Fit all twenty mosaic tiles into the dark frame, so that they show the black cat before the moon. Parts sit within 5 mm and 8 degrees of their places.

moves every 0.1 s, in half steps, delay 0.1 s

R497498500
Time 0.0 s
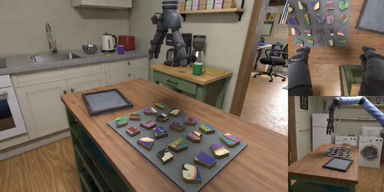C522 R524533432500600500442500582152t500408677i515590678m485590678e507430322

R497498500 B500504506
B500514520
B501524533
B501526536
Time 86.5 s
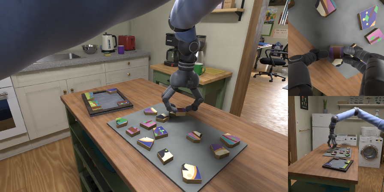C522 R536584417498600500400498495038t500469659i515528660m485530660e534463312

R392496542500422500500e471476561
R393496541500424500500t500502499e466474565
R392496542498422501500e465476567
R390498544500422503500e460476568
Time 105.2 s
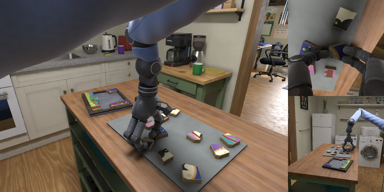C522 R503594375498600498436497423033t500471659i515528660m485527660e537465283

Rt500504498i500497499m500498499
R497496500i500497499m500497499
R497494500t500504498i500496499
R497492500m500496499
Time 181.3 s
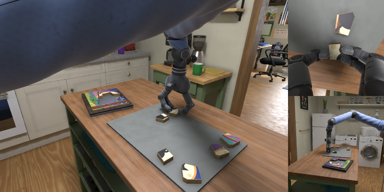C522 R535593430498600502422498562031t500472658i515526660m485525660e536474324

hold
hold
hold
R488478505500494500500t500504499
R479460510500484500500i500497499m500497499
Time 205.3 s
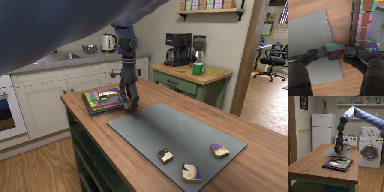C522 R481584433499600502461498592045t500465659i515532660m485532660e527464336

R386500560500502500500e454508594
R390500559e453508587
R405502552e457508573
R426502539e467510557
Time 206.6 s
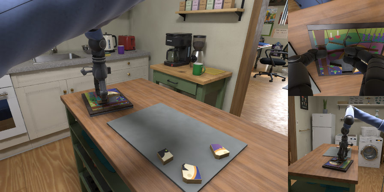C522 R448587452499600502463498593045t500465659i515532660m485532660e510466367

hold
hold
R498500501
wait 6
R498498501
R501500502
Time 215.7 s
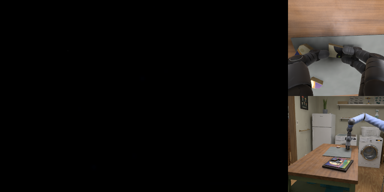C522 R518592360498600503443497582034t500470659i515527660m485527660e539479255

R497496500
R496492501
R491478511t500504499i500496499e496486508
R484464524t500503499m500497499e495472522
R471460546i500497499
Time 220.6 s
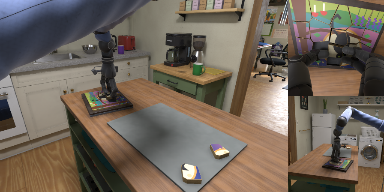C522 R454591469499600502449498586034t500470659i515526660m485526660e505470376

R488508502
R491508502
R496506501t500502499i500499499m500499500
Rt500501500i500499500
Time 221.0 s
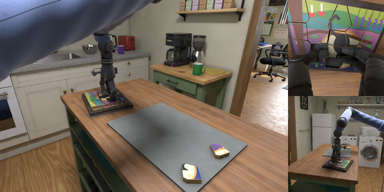C522 R453593469499600502449498586034t500470659i515526660m485526660e505472377

R497498500t500499500i500501500m500501500
Rt500498500i500502500m500503500
Rt500496500i500504500m500504500
Ri500504500m500504500
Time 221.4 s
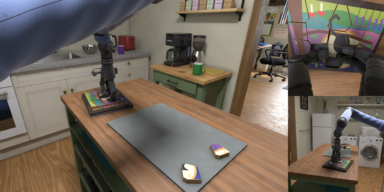C522 R453593469499600502449498586036t500469659i515527660m485527660e505472377

hold
Rm500502500
hold
R497496500
R497492500
R499484498t500498499i500504500m500503500
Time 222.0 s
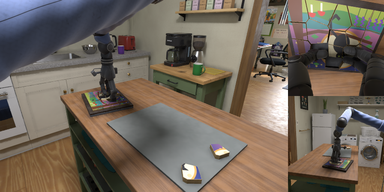C522 R453593469499600502449498586042t500466659i515531660m485531660e505472377

R504474489500498500500
R512468477500494500500t500499500i500503500e512478474
R525472458500490500500e525478458
R538476439500486500500e539480441
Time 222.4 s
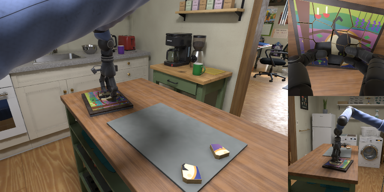C522 R454588467499600502447498585047t500464658i515534660m485533660e506468374

R552486416500482500500e553484421
R563492399500480500500e560486404
R567498390500478500500e561490396
R567496390497476500500e557492394
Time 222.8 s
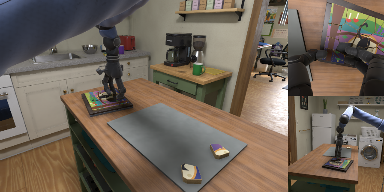C522 R465585449499600503437497577047t500464659i515534660m485534660e517464356

R565498395497476500500e550496395
R567500393497476500500e547500389
R567498393499476498500e541496384
R568496392499478498500e537498380
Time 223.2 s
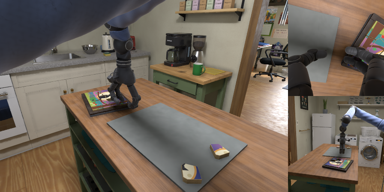C522 R480585425498600502424497564047t500464659i515534660m485534660e528462331

R565498392497478500500e531504382
R565498392497476500500e527508380
R567498393497476500500e521510377
R565498395499478498500e514512378
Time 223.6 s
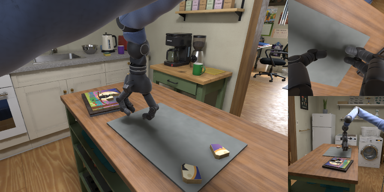C522 R496585401497600502413497550047t500464659i515534660m485534660e535462304

R567498393499478498500e508516377
R567496393499476498500e503520377
R568496392499476498500e499526375
R568498392497478497500e494530379
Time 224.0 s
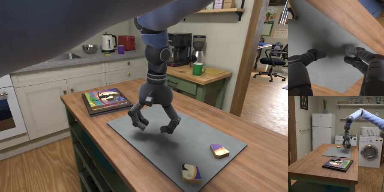C522 R511585378497600502406496533047t500464659i515534660m485534660e537465275

R567502393497478497500e490534383
R567502396496478498500e487536385
R555504411497480500500e486536407
R545508430499484498500e487534427
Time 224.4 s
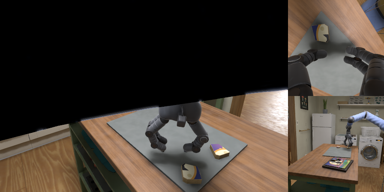C522 R526586354497600502401497516047t500464659i515534660m485534660e535472248

R531510453497490497500e492524454
R518510472497494497500
R508508488
R500506497
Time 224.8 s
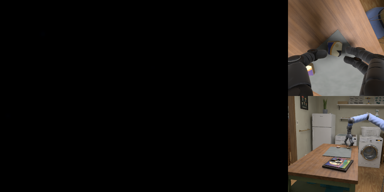C522 R533588342497600501400497507047t500464659i515534660m485534660e533478236

R497504500
hold
hold
hold
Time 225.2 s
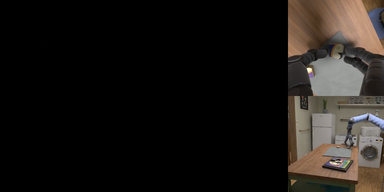C522 R534590342498600501400498507047t500464659i515534660m485534660e533479236

hold
hold
R496496501
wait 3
R497504505
R498512507
R498514507
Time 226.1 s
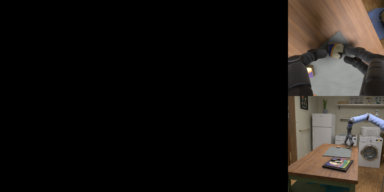C522 R534590342498600500400498507047t500464659i515534660m485534660e533479237

R497512503
R497506500
R497502500
hold
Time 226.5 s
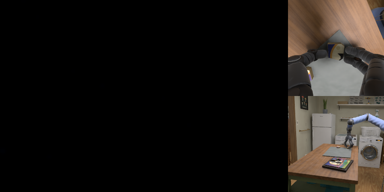C522 R534593343498600500400498507047t500464659i515534660m485534660e534480238

Rt500508500i500492500m500495500
Rt500510500i500490500
Rt500506500i500495500m500495500
Rt500499499i500500499m500499500
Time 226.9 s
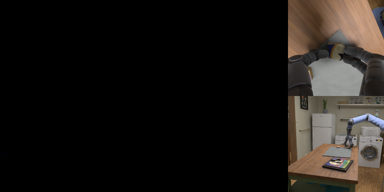C522 R534593343498600500400498507038t500469660i515530661m485530660e534480238

Rt500501498i500498499
Rt500504498i500496499m500497499
Rt500506498i500495499m500496499
hold
Rm500496498
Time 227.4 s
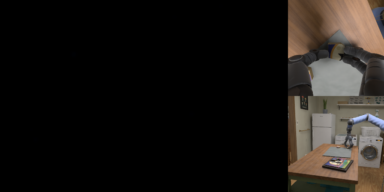C522 R534594343498600500400498507038t500469659i515530660m485530660e534480238

Ri500495498
R497494500
R497488500
R497488500
hold
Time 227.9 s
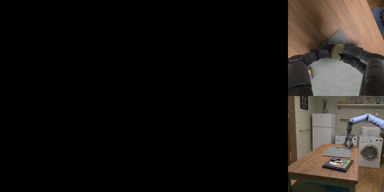C522 R534593343498600500400498507038t500469659i515530660m485530660e534480238

hold
hold
R492478512t500505498i500496499
R484460524500498500500t500504498m500497499e498476520
R472458545500494500500i500497499e501464541
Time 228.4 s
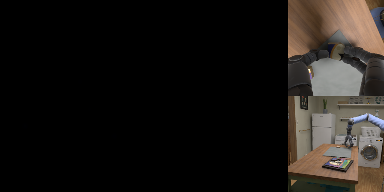C522 R533591344498600501400498507038t500469659i515530660m485530660e534479238

R461466565500492500500t500503499m500498499e506462563
R450478590500490500500e512464592
R443490603500490500500e515468610
R439496610500488500500i500498499e513472620
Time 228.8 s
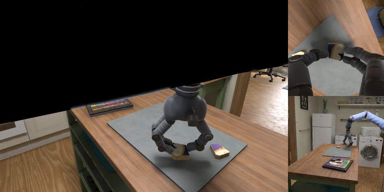C522 R526584358498600500400498502039t500469659i515530660m485530660e535469253

R436496610501488502500e507478620
R434496611501488502500t500502499e503482621
R436496613501488502500e497486620
R436498613501486502500e493490621
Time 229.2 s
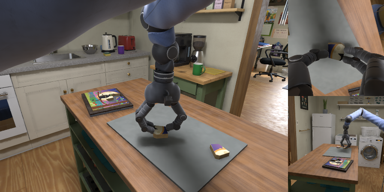C522 R513584382498600499400498493039t500469659i515530660m485530660e536462282

R437498611503486500500e486492617
R437496611503488500500m500499500e482496618
R437496611502488499500e476498617
R437498611503488500500e471500614
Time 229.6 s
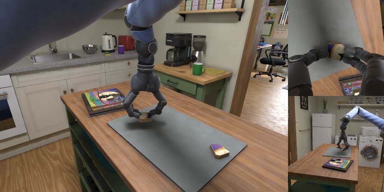C522 R499584406498600499401497483039t500469659i515530660m485530660e533459310

R437498611503488500500e467502612
R436496613501488502500e461504612
R434496611500488500500e457508610
R437498611502488499500e452510607
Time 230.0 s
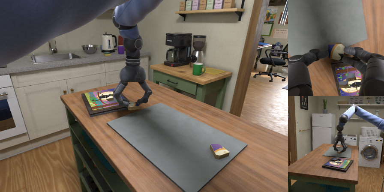C522 R484584434497600498404497473039t500469659i515530660m485530660e522459343

R436498613503486500500e445508605
R439500610503486500500e441510600
R439500607502488499500
R446502594502490499500
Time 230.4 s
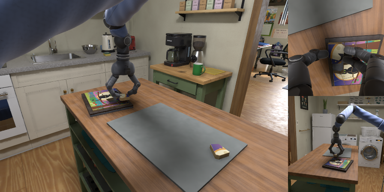C522 R473584455497600498407497465039t500469659i515530660m485530660e512459360

R457502573503492500500
R472504550503494500500
R483504530
R490506513
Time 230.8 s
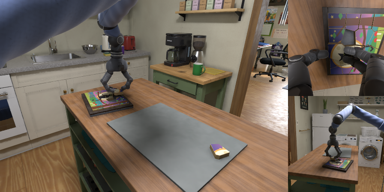C522 R463585472497600498409497459039t500469659i515530660m485530660e501462375

R497506503
R499504498
R499502498
hold
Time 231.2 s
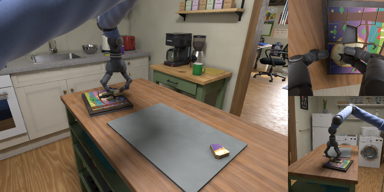C522 R462587474497600499409497458039t500469659i515530660m485530660e500464377

hold
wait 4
R500498500
hold
R497498500
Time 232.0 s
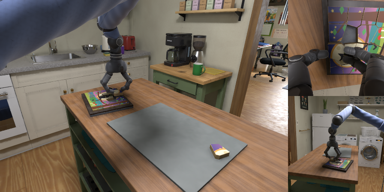C522 R463587474497600499409497458039t500469659i515530660m485530660e500464377

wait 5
R496498498
R496500498
R496502498
R497506500e497502505
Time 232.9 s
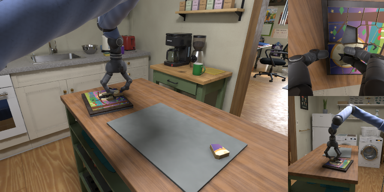C522 R462587474497600499409497458039t500469659i515530660m485530660e501464376

R497508500
R496510501
R496510501
R497508500
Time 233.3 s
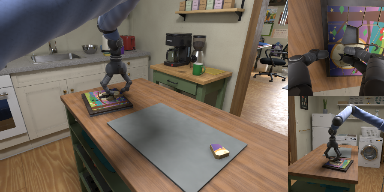C522 R462590474497600499409497458039t500469659i515530660m485530660e500464377

R497506500
R497506503
R497508503
R497508503m500499499
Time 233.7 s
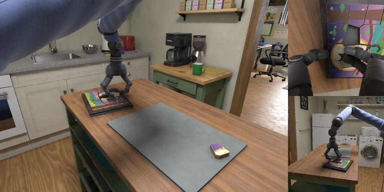C522 R462592474497600499409497458039t500469659i515530660m485530660e501466378

R497502500t500501500i500499500m500499500
Rt500499500i500501500m500501500
Rt500497500i500502500m500502500
Rt500496500i500504500m500504500
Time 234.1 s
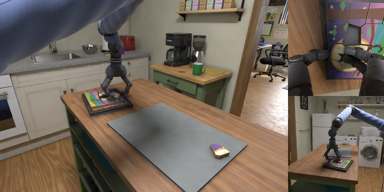C522 R462593474497600499409497458039t500469659i515530660m485530660e501466378

hold
hold
Ri500502500
hold
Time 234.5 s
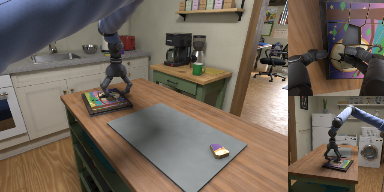C522 R462593474497600499409497458046t500465659i515534660m485534660e501466378

R497496500
R497490500
R499484498t500498501i500502501m500502501
R506476492500496500500
R514470483500494500500t500499501i500501501m500501501
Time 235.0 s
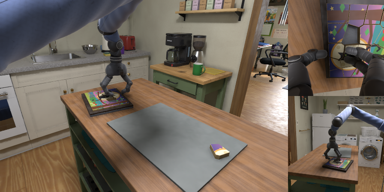C522 R463590473497600499410497457049t500463660i515535661m485535661e501465377

R530470464500490500500
R546476445500482500500
R564486427500476500500e539474432
R575492415499472498500
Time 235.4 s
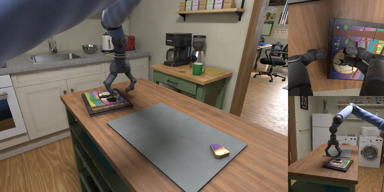C522 R473585462498600499416497446050t500463660i515536661m485535661e508459365

R581494407499470498500
R581498407500470500500
R581498410500470500500e540484414
R581498410499470498500e532482417
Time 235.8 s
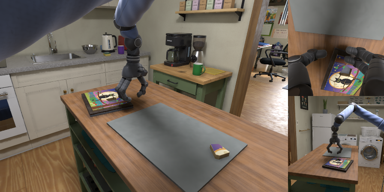C522 R489585445498600499428498431050t500463660i515536661m485535661e516456349

R578496410499470498500e531486416
R578498410497470500500e530490414
R581498407497470500500e527492411
R583498409499470498500e524494411
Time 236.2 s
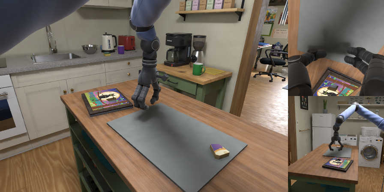C522 R509585422498600498448498414050t500463660i515536661m485535661e525451324

R581498407499470498500e520494412
R580496409499470498500e517496415
R580496409499470498500e515498416
R580498411499472498500e512500419
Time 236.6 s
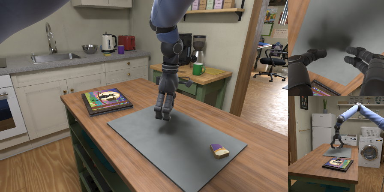C522 R525585404499600498467498406050t500463660i515536661m485535661e528450308

R580498411499472498500e515512416
R578498413499470498500e533548406
R580498411499470498500e547586395
R580504411499472498500e535578402
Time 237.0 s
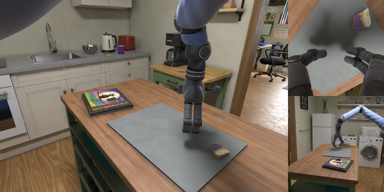C522 R543585385499600498489498401050t500463660i515536661m485535661e532454288

R570508422497476497500e516544429
R553506439497480497500e505520454
R532506460499486498500e502512472
R520508475499490498500
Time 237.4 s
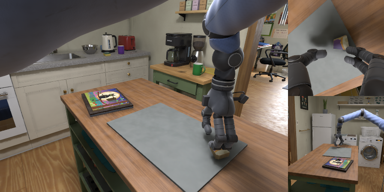C522 R557587369499600498506498400050t500463660i515536661m485535661e536464270

R511508488
R502508496
R497504500
R496500501
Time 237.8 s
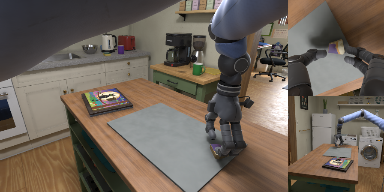C522 R560590366500600498509498400050t500463660i515536661m485535661e537466268

hold
R497498500
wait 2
R497504500
R497510497500502500500
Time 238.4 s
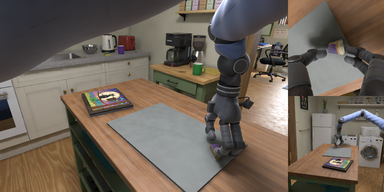C522 R560590366500600498509498400050t500463660i515536661m485535661e537466268

R497512497
R497510500e510526497
R497506500e512532495
R497504500e510528494
